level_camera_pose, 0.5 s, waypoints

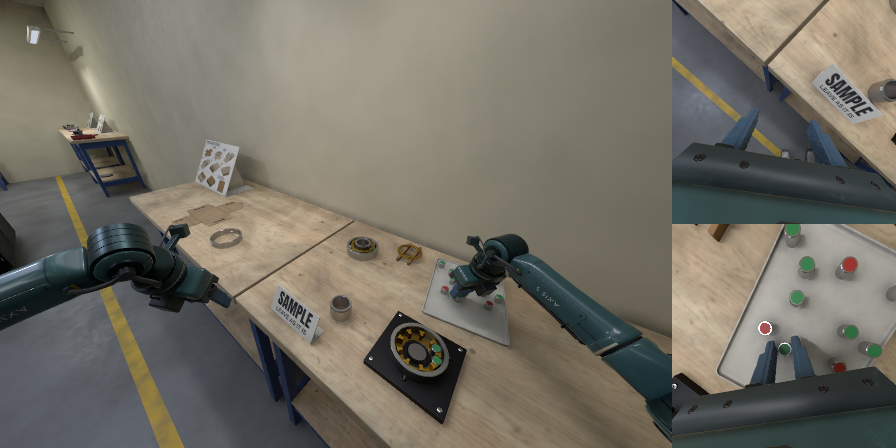R 349 481 456, -6 95 32, 98 0 18, 21. L -266 365 329, 8 90 43, 99 -1 -16, 68. Base. Head -1 29. Camera 514, 0 49 87, 100 0 0
R587620364494595532598500518021 L434591332508590543599499484068 B500500500 E500500

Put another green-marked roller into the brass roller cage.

R586615363494595532598500518015
